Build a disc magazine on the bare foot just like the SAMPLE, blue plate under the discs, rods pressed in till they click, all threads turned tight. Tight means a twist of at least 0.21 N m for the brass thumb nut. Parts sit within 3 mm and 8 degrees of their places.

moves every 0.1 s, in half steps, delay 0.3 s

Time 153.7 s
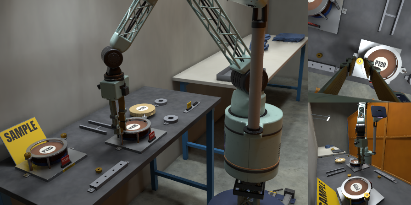C522 R451672600500600500539499592038e527501622

hold
R500500500500500500500
hold
hold
R500500500500500500474
hold
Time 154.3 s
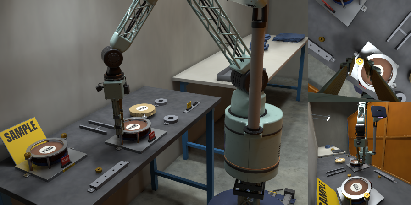C522 R451672600501600500506500600038e527501622

hold
hold
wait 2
R500500500500508500500
R500500500500528500500
R500500500500550500500
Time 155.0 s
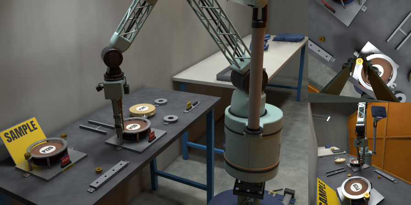C522 R451672600501600500506500600027e527501622

R500500498500570500500
R500500498500580500500
R500500500500582500500
R500500500500584500500
R500500500500584500500
